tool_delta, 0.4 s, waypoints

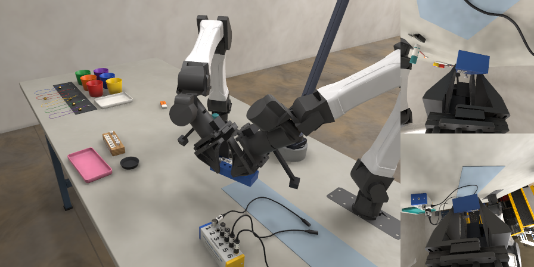R 57 513 728, 61 71 -36, 56 -6 82, 44. L 104 504 695, -63 64 44, -56 3 -83, 45. Camera 601, 0 49 87, 100 0 0

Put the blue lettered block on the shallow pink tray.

R500500500500500500490 L499501488499500499517
